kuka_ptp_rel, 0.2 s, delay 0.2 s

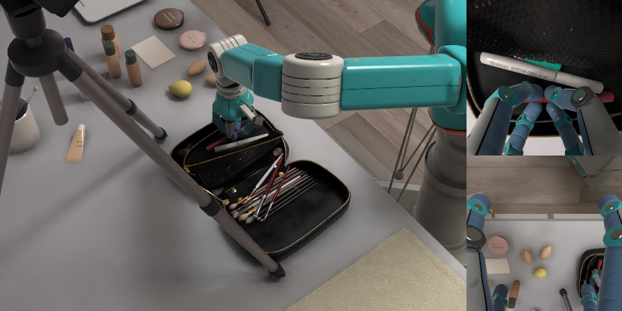R joints 107 39 -73 84 107 -97 -21, 477 -77 248, 0 0 -100, 0 100 0, 126, tips 0 -73 123, 72 0 123, 0 72 123, -72 0 123. L joints 102 51 -109 91 -73 61 143, 512 216 40, 0 0 -100, 1 100 0, 9, tips 0 10 123, 11 0 123, 0 -13 123, -13 0 123. Torso joints 333. Camera 261 1191 1175, 16 -62 -77, -98 -20 -5

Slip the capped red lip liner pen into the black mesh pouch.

L: PTP_REL {A1 0.29, A2 0.30, A3 0.09, A4 0.22, A5 0.07, A6 0.24, A7 -0.20}
L: GRIP(0.0)
